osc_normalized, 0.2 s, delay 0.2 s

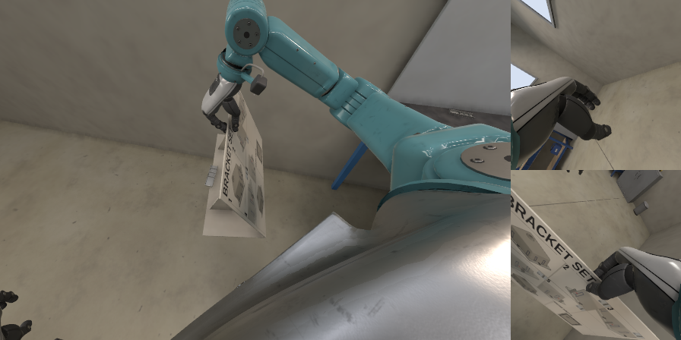R 473 -197 980, -8 -28 -96, 53 80 -28, 0, tips 16 40 124, 21 52 125, 5 53 125. L 407 376 826, 39 27 -88, -89 -14 -43, 46, tips 15 -16 125, 21 -77 125, 4 -77 125. Base. Head -35 55. Camera 147 -42 1301, 47 -33 -82, -57 -82 0

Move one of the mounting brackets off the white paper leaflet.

[-0.022, 0.106, 0.154, -0.006, -0.006, 0.159, 1.00, 0.000, 0.000, 0.000, 0.000, 0.000, 0.000, 0.000, 0.000, 0.000, 0.126, -0.285, 0.041, 0.157, 0.044, -0.213, 0.05, 0.000, 0.000, 0.000, 0.000, 0.000, 0.000, 0.000, 0.000, 0.000, 0.000, 0.000, 0.000, 0.000, 0.000]
